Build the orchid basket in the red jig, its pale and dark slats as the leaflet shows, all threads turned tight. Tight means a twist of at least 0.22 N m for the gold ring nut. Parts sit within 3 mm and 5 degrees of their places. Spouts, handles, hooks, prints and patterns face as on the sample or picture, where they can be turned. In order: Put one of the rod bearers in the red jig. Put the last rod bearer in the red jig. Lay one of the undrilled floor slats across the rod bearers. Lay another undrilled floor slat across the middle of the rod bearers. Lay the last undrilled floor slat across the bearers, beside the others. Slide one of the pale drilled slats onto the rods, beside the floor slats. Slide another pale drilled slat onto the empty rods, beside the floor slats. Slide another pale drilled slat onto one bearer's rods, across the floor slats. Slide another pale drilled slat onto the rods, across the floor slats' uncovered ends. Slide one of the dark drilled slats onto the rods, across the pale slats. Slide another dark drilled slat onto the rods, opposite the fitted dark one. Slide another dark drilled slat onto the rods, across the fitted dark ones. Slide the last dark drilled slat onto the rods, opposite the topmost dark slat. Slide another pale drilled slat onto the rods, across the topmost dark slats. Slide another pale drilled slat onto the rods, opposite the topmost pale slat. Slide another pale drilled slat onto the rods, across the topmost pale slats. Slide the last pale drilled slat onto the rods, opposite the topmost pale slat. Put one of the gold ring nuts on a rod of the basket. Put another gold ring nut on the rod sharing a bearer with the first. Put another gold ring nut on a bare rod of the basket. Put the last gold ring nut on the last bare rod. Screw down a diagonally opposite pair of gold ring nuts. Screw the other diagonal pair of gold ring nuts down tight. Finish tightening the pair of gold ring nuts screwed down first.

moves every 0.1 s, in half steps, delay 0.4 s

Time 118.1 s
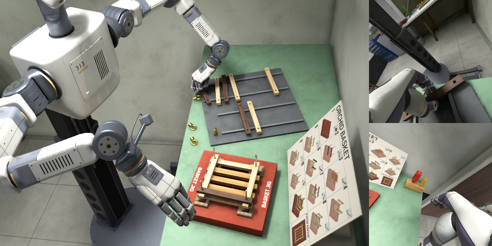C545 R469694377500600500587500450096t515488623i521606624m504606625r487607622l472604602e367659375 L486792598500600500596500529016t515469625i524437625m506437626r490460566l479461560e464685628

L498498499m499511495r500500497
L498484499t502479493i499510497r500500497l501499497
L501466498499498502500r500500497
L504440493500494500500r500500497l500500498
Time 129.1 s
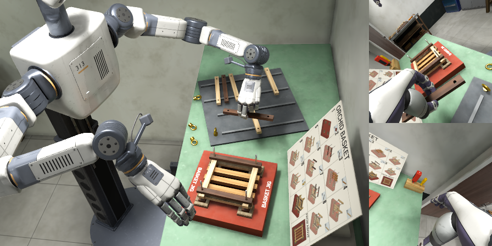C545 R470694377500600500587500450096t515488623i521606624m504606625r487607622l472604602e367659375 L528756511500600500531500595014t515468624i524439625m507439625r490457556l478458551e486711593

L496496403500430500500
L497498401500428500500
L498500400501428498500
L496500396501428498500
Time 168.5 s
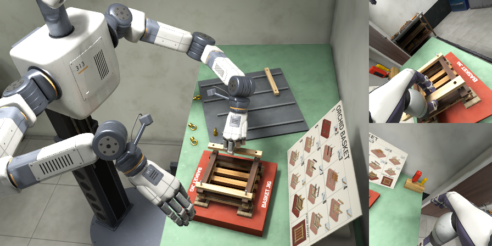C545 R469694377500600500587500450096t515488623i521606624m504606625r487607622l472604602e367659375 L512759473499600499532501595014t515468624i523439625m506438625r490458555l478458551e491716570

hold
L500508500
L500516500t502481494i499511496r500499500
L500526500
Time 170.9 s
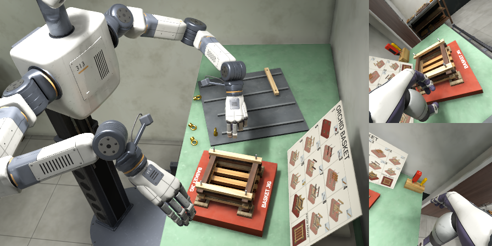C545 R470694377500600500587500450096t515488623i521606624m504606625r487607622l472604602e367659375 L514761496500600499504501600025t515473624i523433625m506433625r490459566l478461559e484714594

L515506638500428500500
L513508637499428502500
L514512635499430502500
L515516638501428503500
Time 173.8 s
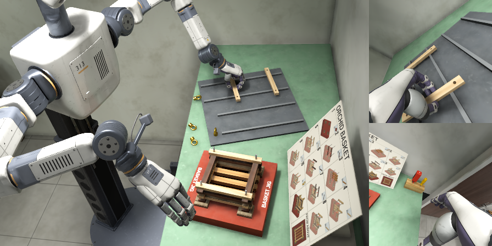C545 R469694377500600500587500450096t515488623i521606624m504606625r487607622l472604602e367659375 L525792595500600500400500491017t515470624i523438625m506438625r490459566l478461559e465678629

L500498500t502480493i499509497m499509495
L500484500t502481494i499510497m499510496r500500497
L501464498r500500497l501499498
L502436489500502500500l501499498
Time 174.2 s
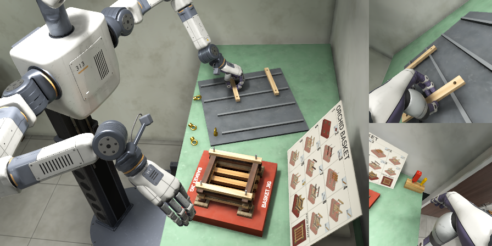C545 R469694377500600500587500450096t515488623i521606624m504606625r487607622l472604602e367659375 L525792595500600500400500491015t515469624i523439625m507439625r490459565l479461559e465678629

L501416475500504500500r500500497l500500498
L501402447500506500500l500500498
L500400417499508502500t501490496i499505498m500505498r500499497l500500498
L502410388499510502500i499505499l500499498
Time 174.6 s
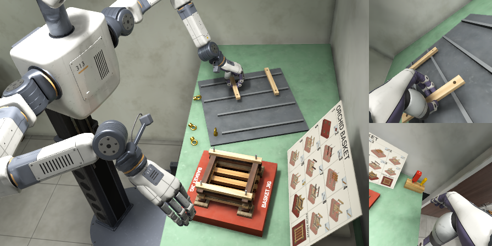C545 R470694377500600500587500450096t515488623i521606624m504606625r487607622l472604602e367659375 L525790595500600500400500491014t515468624i524439625m506439625r490459562l479460556e465676629

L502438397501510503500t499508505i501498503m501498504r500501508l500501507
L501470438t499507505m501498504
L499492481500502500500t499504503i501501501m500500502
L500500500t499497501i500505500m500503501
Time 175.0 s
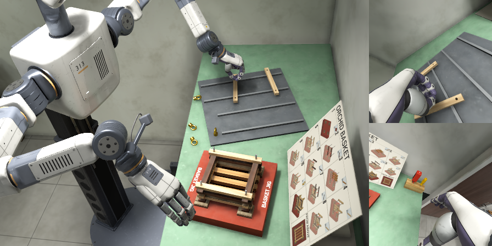C545 R469694377500600500587500450096t515488623i521606624m504606625r487607622l472604602e367659375 L525769583500600500400500495000t516455620i523446623m506448621r490459558l479460553e463665630

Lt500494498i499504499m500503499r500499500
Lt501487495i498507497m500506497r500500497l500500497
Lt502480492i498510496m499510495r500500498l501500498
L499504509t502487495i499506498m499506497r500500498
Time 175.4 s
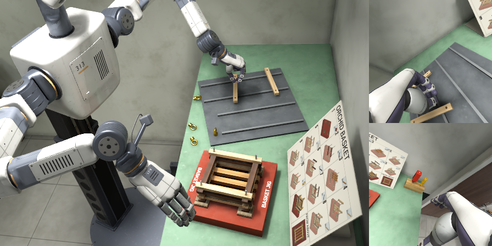C545 R470694377500600500587500450096t515488623i521606624m504606625r487607622l472604602e367659375 L525764572499600500400499498000t515461624i524445626m506447625r490460566l479461560e464667629

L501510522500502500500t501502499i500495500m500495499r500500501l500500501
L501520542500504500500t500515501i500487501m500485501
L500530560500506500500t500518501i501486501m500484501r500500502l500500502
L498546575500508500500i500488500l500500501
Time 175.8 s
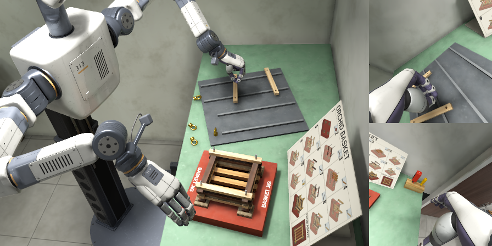C545 R469694377500600500587500450096t515488623i521606624m504606625r487607622l472604602e367659375 L525764572500600500400500498000t515456623i523449625m506449624r490460564l479461558e464667629

L501564579500510500500
R500500500 L500574567500510500500
L500574544500508500500
L499560522500506500500
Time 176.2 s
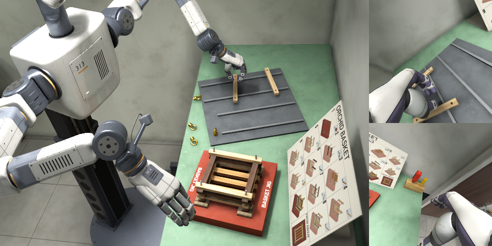C545 R469694377500600500587500450096t515488623i521606624m504606625r487607622l472604602e367659375 L525768581500600500400500501019t515470624i524436626m506435625r490460566l479461559e463664630

L499542509
L499522502501502498500
hold
hold
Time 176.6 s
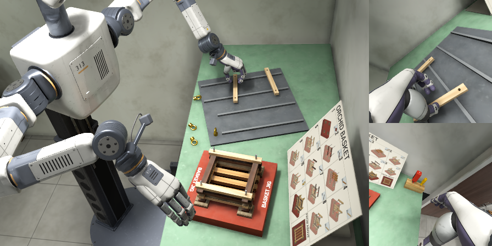C545 R469694377500600500587500450096t515488623i521606624m504606625r487607622l472604602e367659375 L525782592499600500400499508026t516474624i524432625m506433625r490460566l479461560e464667630

hold
L503508499
L504518500
L504526500
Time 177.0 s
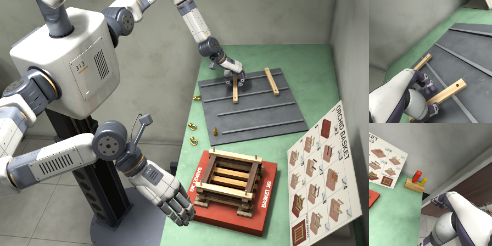C545 R469694377500600500587500450096t515488623i521606624m504606625r487607622l472604602e367659375 L525786593500600500400500509026t516474624i524432625m506433625r490460566l479461560e464672630

L502528501t499496500i500504500m500505500
L500526500
L498520499t500496500m500505500
L500512500t500496500i500504500m500505500
Li500504500m500505500
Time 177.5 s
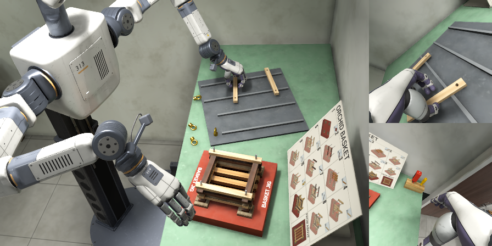C545 R469694377500600500587500450096t515488623i521606624m504606625r487607622l472604602e367659375 L525788593500600500400500509026t516474624i524432625m506433625r490460566l479461560e465675629

Lt500502500i500504500m500500499
Lt500497499i500501500m500503499
Lt501488497i499503499m500506498r500499498l500500498
L500500500t502479494i499506498m500510497r500500497l501500497
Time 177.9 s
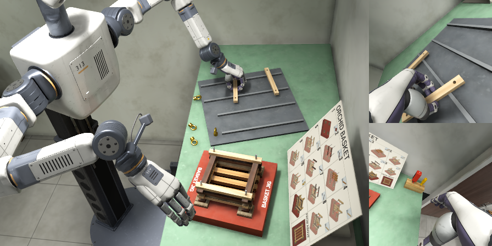C545 R469694377500600500587500450096t515488623i521606624m504606625r487607622l472604602e367659375 L526793593500600500400500509018t515470624i524437625m506438626r490460566l479461560e465678629

L500496500t502478493i498508497m499510495
L500484500t502478493i499509497m499512495r500500497l501499497
L501464498t502479493i498510497r500500497
L501438491i499510497l500500498
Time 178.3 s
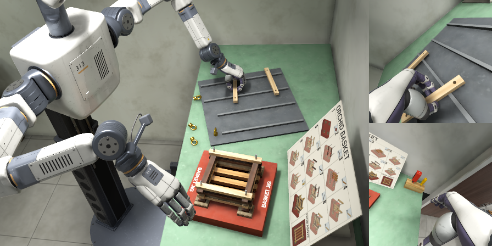C545 R469694377500600500587500450096t515488623i521606624m504606625r487607622l472604602e367659375 L526793593500600500400500509016t515470624i524439625m506440626r490460566l479461559e465678629

L501418478500502500500r500500497l500500498
L501402447500504500500
L501398418499506502500r499500497l500499498
L500410392499506502500
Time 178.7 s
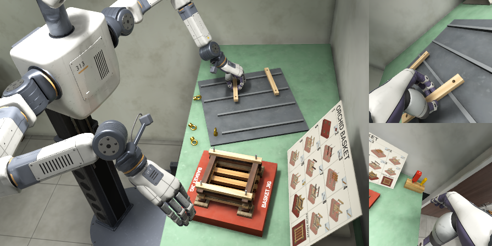C545 R469694377500600500587500450096t515488623i521606624m504606625r487607622l472604602e367659375 L526790593500600500400500509014t515468624i524439625m506440626r491460562l479460555e465676629

L499428377500506500500
L500446364500508500500r500499499l500499499
L501456359500508500500
L502466358499508502500
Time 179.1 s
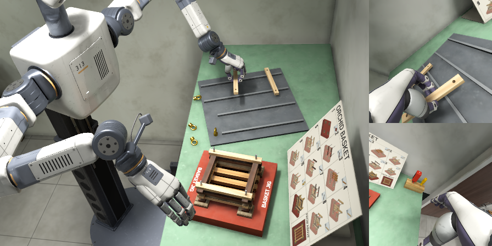C545 R469694377500600500587500450096t515488623i521606624m504606625r487607622l472604602e367659375 L526772584500600500401500511014t515468624i524439625m506440626r490460559l479460553e463665630

L501472355499508502500r500499499l500500499
L502478353500508500500
L502484353500508500500e553626404
L501488355500508500500r500498499e556606387
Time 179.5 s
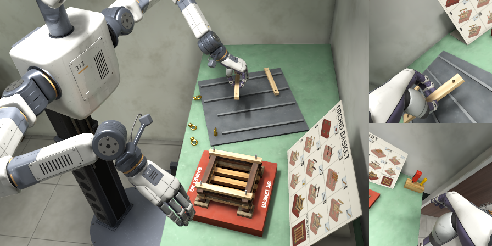C545 R469694377500600500587500450096t515488623i521606624m504606625r487607622l472604602e367659375 L526760559500600500401500516014t515468624i524439625m506440626r490459557l478459552e466674628

L500490352500508500500e554590374
L500494352501508498500e549578367
L500496352499506497500e543560361
L500498352500506500500
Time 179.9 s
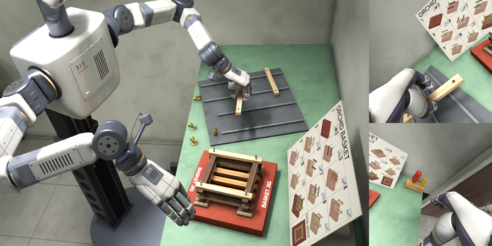C545 R469694377500600500587500450096t515488623i521606624m504606625r487607622l472604602e367659375 L526756531499600500402499521014t515468624i524439625m506440626r490458556l478459551e475701615

L500498352500508500500
L500500352500508500500
L499500354498506499500
L501500355498506499500
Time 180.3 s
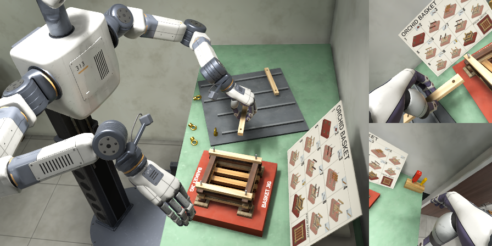C545 R469694377500600500587500450096t515488623i521606624m504606625r487607622l472604602e367659375 L526754502500600500403499526014t515468624i524439625m506440626r490457556l478459551e485716590

L500502361e502490369
L501504383500504500500e499484391
L499508407498504499500e493486413
L501514438
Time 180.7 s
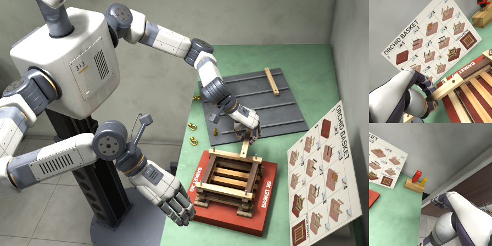C545 R469694377500600500587500450096t515488623i521606624m504606625r487607622l472604602e367659375 L526754477499600501405499530014t515468624i524439625m506440626r490457556l478459551e489721562

L500516463
L502510485
L500504496
hold
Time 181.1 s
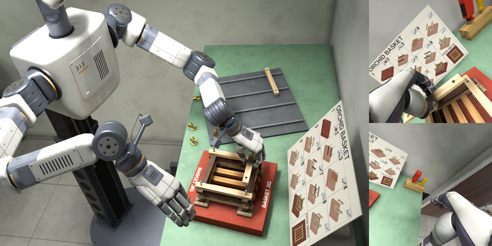C545 R469694377500600500587500450096t515488623i521606624m504606625r487607622l472604602e367659375 L526755452499600501406499533014t515468624i524439625m506440626r490457556l478459551e489719539

hold
hold
L499500502503500499500
L497502501506502497500
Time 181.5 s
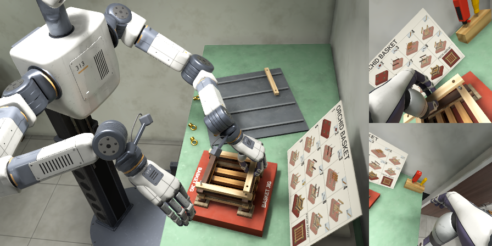C545 R469694377500600500587500450096t515488623i521606624m504606625r487607622l472604602e367659375 L526757445499600500406499534014t515468624i524439625m506440626r490457556l478459551e487719535

L497502498512504495500
L497506498509504496500
L500510500
L502514501
L502514501
L500512500
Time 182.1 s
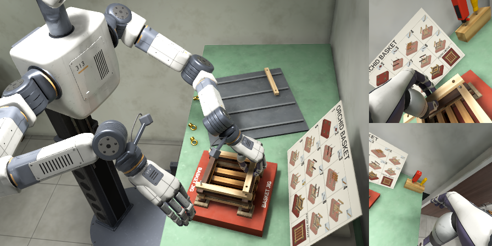C545 R469694377500600500587500450096t515488623i521606624m504606625r487607622l472604602e367659375 L526757445501600504406500535014t515468624i524439625m506440626r490457556l478459551e487718534

L497512501
L498512499
L500508500
hold
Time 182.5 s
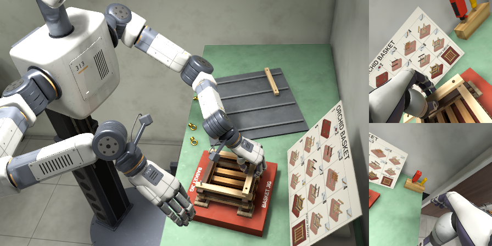C545 R469694377500600500587500450096t515488623i521606624m504606625r487607622l472604602e367659375 L526759445502600506407500536014t515468624i524439625m506440626r490457556l478459551e487719533

hold
hold
L500506500t501479493
L500514500t500484495i499507497m500509496
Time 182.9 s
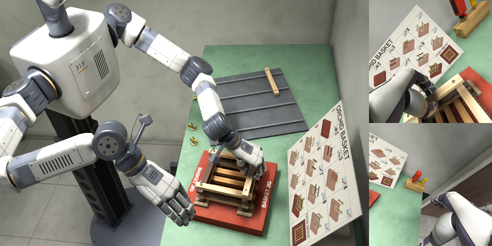C545 R469694377500600500587500450096t515488623i521606624m504606625r487607622l472604602e367659375 L525762445502600506407500536014t515468624i524439625m506440626r490457556l478459551e486720533

L500516500t500495499i500502499m500503499
L500514500t500501500i500499500m500499500
Lt500503500i500497500m500497500
Lt500504499i500495500m500495499
Lt500504499i500494500m500493499r500502504l500501504
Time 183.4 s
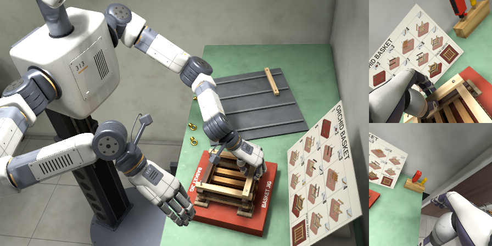C545 R469694377500600500587500450096t515488623i521606624m504606625r487607622l472604602e367659375 L526763445502600506407500536014t515468624i524439625m506440626r490457556l478459551e486720533

Lt500502500i500497501m500496500l500501503
Li500499500r500502507l501502506
L500490500r500500504l501500503
L500476500r500500504l500500503
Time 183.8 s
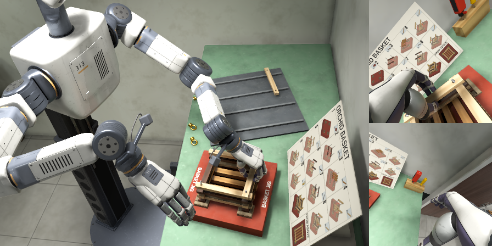C545 R469694377500600500587500450096t515488623i521606624m504606625r487607622l472604602e367659375 L526764445502600506407500536020t515472624i524436625m506437626r490457556l478459551e485720533

L504462516l500500502
L512456544500498500500r500500502
L523460580500494500500e526490571
L533470611500492500500r500501501l501500501
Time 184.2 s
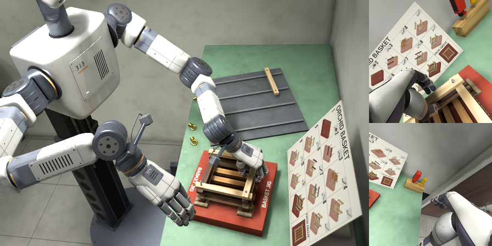C545 R469694377500600500587500450096t515488623i521606624m504606625r487607622l472604602e367659375 L525764445502600506407500536026t515474624i524433625m506433626r490459562l478461556e485720533

L538484633500492500500r500501501
L539494640499490502500
L539498640499490502500e501492626
L538500638499488502500e496484623
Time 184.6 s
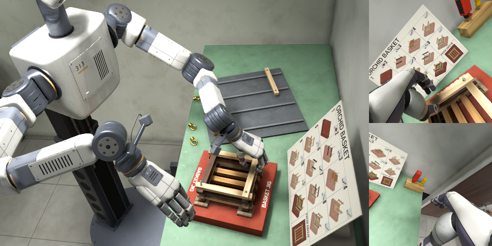C545 R469694376500600500587500450096t515488623i521606624m504606625r487607622l472604602e367659375 L527756452502600506406500534026t515474624i524433625m506433626r490459565l478461558e489719540

L539500640500488500500
L539500640500488500500
L539500640499488502500
L538502638497488501500
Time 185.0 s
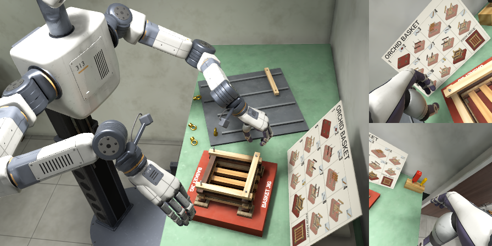C545 R469694377500600500587500450096t515488623i521606624m504606625r487607622l472604602e367659375 L535754478502600505404500528026t515474624i524433625m506433626r490460566l479461559e491719564

L538502638497486501500
L538504638500486500500e468450595
L538506638500486500500e468444588
L540510639500488500500
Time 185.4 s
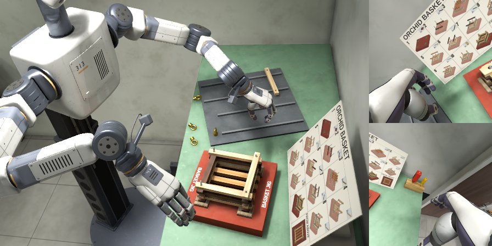C545 R469694377500600500587500450096t515488623i521606624m504606625r487607622l472604602e367659375 L542754506501600505402500520026t515474624i524433625m506433626r490460566l479460559e487714586

L540514639497488501500
L538518638497488501500
L537522639498486499500
L536526637498486499500
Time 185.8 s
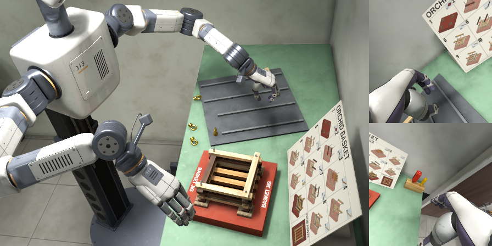C545 R469694377500600500587500450096t515488623i521606624m504606625r487607622l472604602e367659375 L550755532501600504401500512026t515474624i524433625m506433626r490460566l479460559e481705605

L537534635498488499500
L537544632500490500500
L536558625500490500500
L532570613500490500500
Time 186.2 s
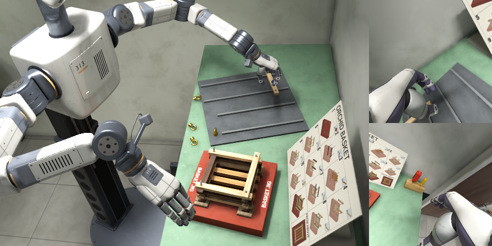C545 R469694377500600500587500450096t515488623i521606624m504606625r487607622l472604602e367659375 L557759559500600502400500503026t515474624i524433625m506433626r490460566l479460559e475695618

L524578590498492499500
L517580563500494500500
L510568534501496498500
L504552514501496498500e507528483
